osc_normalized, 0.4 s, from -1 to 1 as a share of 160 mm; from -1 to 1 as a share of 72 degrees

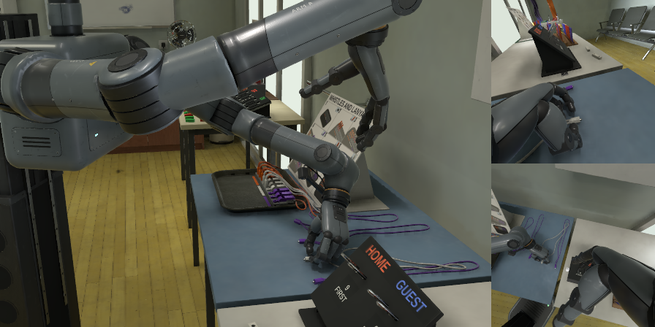R 589 -138 385, -62 24 -75, 78 15 -61, 96, tips 17 -13 122, 29 106 123, 6 107 125, -18 107 121. L 547 68 8, -45 -12 -89, -41 91 9, 11, tips 17 -28 107, 26 -65 109, 6 -44 75, -13 -40 66. Base. Camera 597 -975 558, -18 94 -30, 98 18 -1

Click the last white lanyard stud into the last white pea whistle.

[0.000, 0.000, 0.000, 0.000, 0.000, 0.000, -1.00, 0.000, 0.000, 0.000, 0.000, 0.000, 0.000, 0.000, 0.000, 0.000, 0.000, 0.000, 0.000, 0.005, -0.003, -0.054, 0.000, 0.000, 0.000, 0.78, 0.000, 0.000, 0.000, 0.000, 0.000, 0.000, 0.000, 0.000, 0.000, 0.000, 0.000, 0.000, 0.000, 0.000, 0.000]
